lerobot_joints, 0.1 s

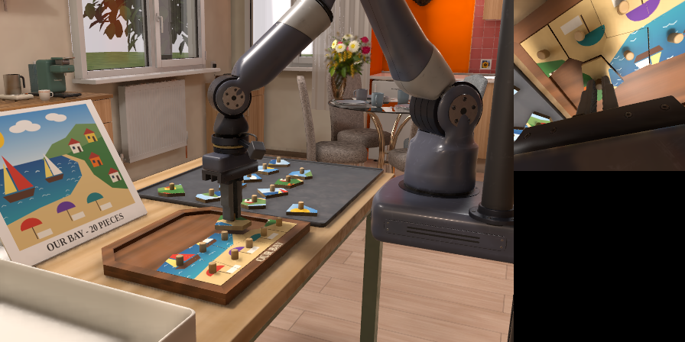R joints -42 43 89 0 48 52, 395 306 54, -1 -1 -100, 17 99 -1, 11. Torso joints 505. Base. Camera -79 1138 376, 44 -87 -24, -89 -45 0
{"j1.pos": -42.4, "j2.pos": 43.1, "j3.pos": 89.4, "j4.pos": 0.1, "j5.pos": 48.0, "j6.pos": 52.1, "grip.pos": 10, "t1.pos": 505.1, "forward.pos": 0.0, "left.pos": 0.0, "turn_left.pos": 0.0}

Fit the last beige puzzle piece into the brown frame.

{"j1.pos": -42.2, "j2.pos": 43.5, "j3.pos": 89.3, "j4.pos": 0.2, "j5.pos": 47.6, "j6.pos": 51.9, "grip.pos": 0, "t1.pos": 505.1, "forward.pos": 0.1, "left.pos": -0.2, "turn_left.pos": 0.0}
